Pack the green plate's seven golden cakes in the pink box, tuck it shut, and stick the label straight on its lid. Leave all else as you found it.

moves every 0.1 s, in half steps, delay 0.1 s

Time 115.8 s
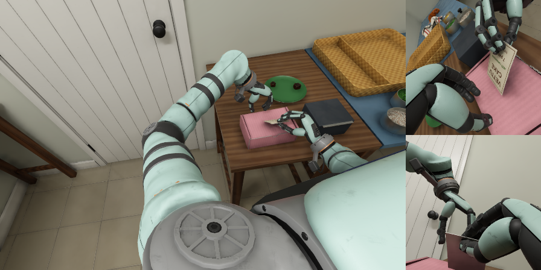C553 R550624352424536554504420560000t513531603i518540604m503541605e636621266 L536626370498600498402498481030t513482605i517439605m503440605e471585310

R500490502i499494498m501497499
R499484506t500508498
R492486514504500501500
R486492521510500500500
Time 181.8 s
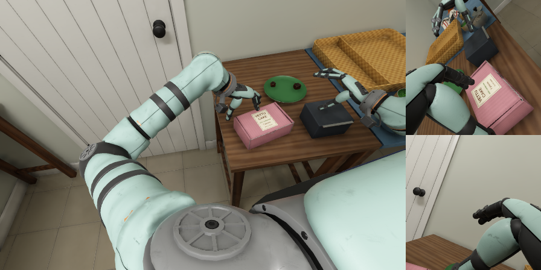C553 R577606364435561546491435575080t512490603i518589604m503589605e675566322 L520611352502600501407502462081t513510603i518414605m504410605e446580295

hold
hold
hold
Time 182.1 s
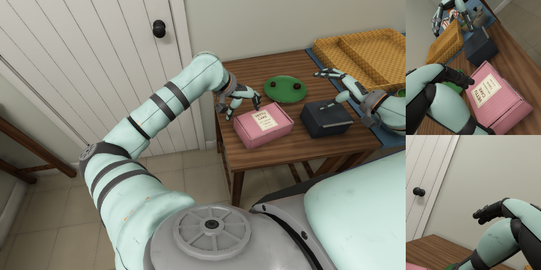C553 R577606364435561546491435575080t512490603i518589604m503589605e675566322 L520611352502600501407502462081t513510603i518414605m504410605e446580295

hold
hold
hold
hold
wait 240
done
